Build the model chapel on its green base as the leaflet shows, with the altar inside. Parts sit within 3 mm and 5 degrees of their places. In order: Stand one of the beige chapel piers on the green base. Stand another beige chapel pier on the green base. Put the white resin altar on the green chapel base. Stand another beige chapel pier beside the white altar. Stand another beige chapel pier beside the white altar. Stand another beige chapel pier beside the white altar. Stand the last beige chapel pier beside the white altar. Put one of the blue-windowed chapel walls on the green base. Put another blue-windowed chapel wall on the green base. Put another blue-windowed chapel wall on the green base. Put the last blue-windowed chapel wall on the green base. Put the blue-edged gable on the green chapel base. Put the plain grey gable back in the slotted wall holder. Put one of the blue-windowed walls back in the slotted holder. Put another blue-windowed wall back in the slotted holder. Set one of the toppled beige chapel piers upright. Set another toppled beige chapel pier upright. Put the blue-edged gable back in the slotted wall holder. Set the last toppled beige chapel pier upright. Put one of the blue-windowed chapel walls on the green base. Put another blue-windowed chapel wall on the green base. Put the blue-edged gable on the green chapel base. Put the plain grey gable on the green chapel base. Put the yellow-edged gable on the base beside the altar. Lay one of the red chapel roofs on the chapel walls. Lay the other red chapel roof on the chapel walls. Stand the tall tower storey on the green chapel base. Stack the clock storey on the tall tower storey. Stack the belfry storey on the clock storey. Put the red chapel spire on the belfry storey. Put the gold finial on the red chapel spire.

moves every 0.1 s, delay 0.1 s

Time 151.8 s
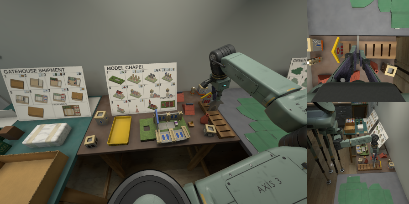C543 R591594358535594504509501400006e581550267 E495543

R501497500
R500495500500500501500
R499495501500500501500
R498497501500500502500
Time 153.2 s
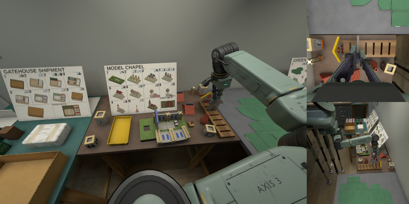C543 R591593358531595504508501400006e581550267 E495543

R500505500
R500505500
R500506500
R500507500
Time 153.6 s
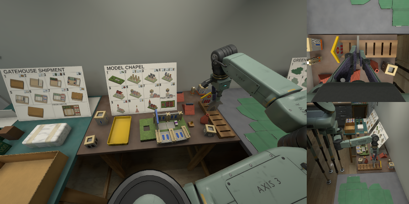C543 R591595358532595503508501400006e581550267 E495543

R500507500
R500507500
hold
hold
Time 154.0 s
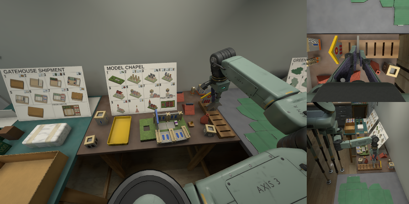C543 R591598358532595503508501400006e582552267 E495543

hold
R500500500500500501512
hold
R500500500500500500500
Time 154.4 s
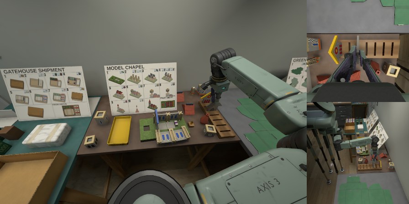C543 R591598358531595504508501400011e582552267 E495543

hold
R500498500
R499495500
R498490500
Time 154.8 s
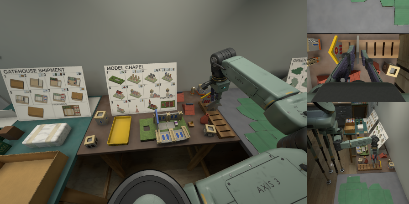C543 R591598358531595503508501400018e582552266 E495543

R496484500
R496484499
R497487499
R499493500
